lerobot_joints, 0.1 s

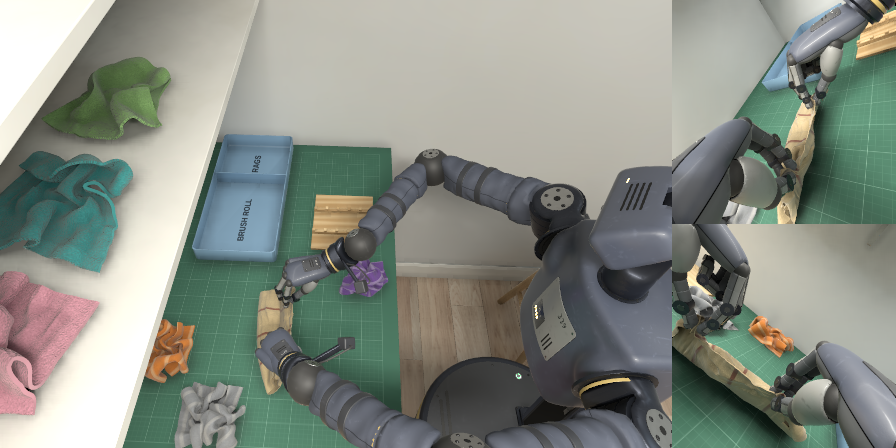R joints 69 45 -78 104 25 -46 64, 649 -114 854, 40 19 -90, 86 25 44, 0, tips 15 41 125, 24 52 126, 6 52 126, -10 43 56, -22 42 51. L joints 116 18 -140 82 -12 14 136, 638 24 864, 6 -18 -98, -63 75 -18, 0, tips 15 -41 123, 23 -55 124, 6 -54 124, -10 -43 56, -22 -42 51. Torso joints 568. Base. Camera 513 447 1840, 3 -63 -78, -100 -4 0
{"right_j1.pos": 69.3, "right_j2.pos": 44.6, "right_j3.pos": -78.2, "right_j4.pos": 104.3, "right_j5.pos": 24.7, "right_j6.pos": -46.2, "right_j7.pos": 63.7, "right_grip.pos": 0, "right_thumb_x.pos": 15.1, "right_thumb_y.pos": 40.7, "right_thumb_z.pos": 125.3, "right_index_x.pos": 24.1, "right_index_y.pos": 52.1, "right_index_z.pos": 126.0, "right_middle_x.pos": 5.8, "right_middle_y.pos": 51.8, "right_middle_z.pos": 126.1, "right_ring_x.pos": -9.8, "right_ring_y.pos": 42.7, "right_ring_z.pos": 55.7, "right_little_x.pos": -21.7, "right_little_y.pos": 41.6, "right_little_z.pos": 50.9, "left_j1.pos": 116.1, "left_j2.pos": 17.7, "left_j3.pos": -140.4, "left_j4.pos": 82.0, "left_j5.pos": -11.9, "left_j6.pos": 14.1, "left_j7.pos": 136.0, "left_grip.pos": 0, "left_thumb_x.pos": 15.4, "left_thumb_y.pos": -41.3, "left_thumb_z.pos": 122.6, "left_index_x.pos": 22.8, "left_index_y.pos": -55.1, "left_index_z.pos": 124.3, "left_middle_x.pos": 5.9, "left_middle_y.pos": -54.0, "left_middle_z.pos": 124.2, "left_ring_x.pos": -10.4, "left_ring_y.pos": -42.6, "left_ring_z.pos": 56.0, "left_little_x.pos": -21.8, "left_little_y.pos": -41.5, "left_little_z.pos": 50.7, "t1.pos": 567.9, "forward.pos": 0.0, "left.pos": 0.0, "turn_left.pos": 0.0}

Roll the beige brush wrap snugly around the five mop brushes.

{"right_j1.pos": 69.9, "right_j2.pos": 44.5, "right_j3.pos": -78.4, "right_j4.pos": 103.9, "right_j5.pos": 26.0, "right_j6.pos": -46.3, "right_j7.pos": 63.1, "right_grip.pos": 1, "right_thumb_x.pos": 16.1, "right_thumb_y.pos": 54.6, "right_thumb_z.pos": 120.7, "right_index_x.pos": 22.0, "right_index_y.pos": 44.6, "right_index_z.pos": 123.2, "right_middle_x.pos": 5.4, "right_middle_y.pos": 45.0, "right_middle_z.pos": 122.7, "right_ring_x.pos": -9.9, "right_ring_y.pos": 42.9, "right_ring_z.pos": 55.4, "right_little_x.pos": -21.4, "right_little_y.pos": 41.6, "right_little_z.pos": 50.9, "left_j1.pos": 116.6, "left_j2.pos": 17.5, "left_j3.pos": -140.8, "left_j4.pos": 82.3, "left_j5.pos": -11.6, "left_j6.pos": 13.7, "left_j7.pos": 136.5, "left_grip.pos": 0, "left_thumb_x.pos": 15.8, "left_thumb_y.pos": -46.2, "left_thumb_z.pos": 120.8, "left_index_x.pos": 22.3, "left_index_y.pos": -52.3, "left_index_z.pos": 123.3, "left_middle_x.pos": 5.5, "left_middle_y.pos": -51.5, "left_middle_z.pos": 123.2, "left_ring_x.pos": -10.6, "left_ring_y.pos": -42.9, "left_ring_z.pos": 55.6, "left_little_x.pos": -21.3, "left_little_y.pos": -41.5, "left_little_z.pos": 50.7, "t1.pos": 568.0, "forward.pos": 0.0, "left.pos": 0.0, "turn_left.pos": 0.0}
